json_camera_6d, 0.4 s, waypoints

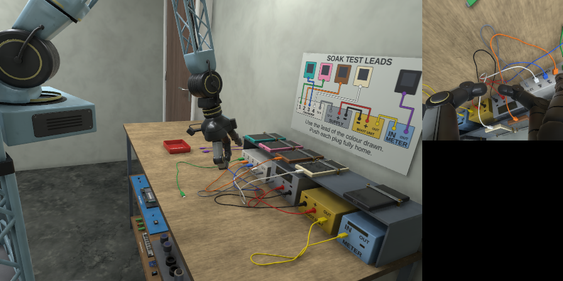R 54 77 902, 26 90 35, 23 -41 88, 20, tips 0 -23 158, 30 124 157, 0 20 160, -30 125 157. Base. Camera 489, 7 -95 -32
{"arm": {"position": [0.054, 0.077, 0.902], "rotation": [-0.936, 0.149, 0.317, 0.232, -0.414, 0.880], "gripper": 0.020, "thumb": [0.000, -0.023, 0.158], "index": [0.030, 0.124, 0.157], "middle": [0.000, 0.020, 0.160], "ring": [-0.030, 0.125, 0.157]}, "base": [0.000, 0.000, 0.000]}

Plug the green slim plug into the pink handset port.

{"arm": {"position": [-0.011, 0.099, 0.923], "rotation": [-0.734, 0.068, 0.675, 0.633, -0.290, 0.718], "gripper": 0.020, "thumb": [0.000, -0.023, 0.158], "index": [0.030, 0.124, 0.157], "middle": [0.000, 0.020, 0.160], "ring": [-0.030, 0.125, 0.157]}, "base": [0.000, 0.000, 0.000]}
